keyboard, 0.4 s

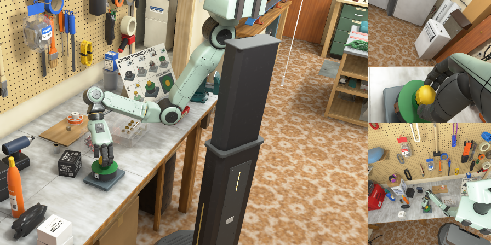R -229 1019 1404, 0 100 0, 38 0 -93, 44, tips 20 24 149, 31 87 150, 9 87 150, -13 50 71. Base. Camera 1128, 5 50 86, 100 -10 0

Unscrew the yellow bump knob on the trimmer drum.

> f1 e29 z9 thumb 0 -5 0 index 0 5 0 middle 0 4 0
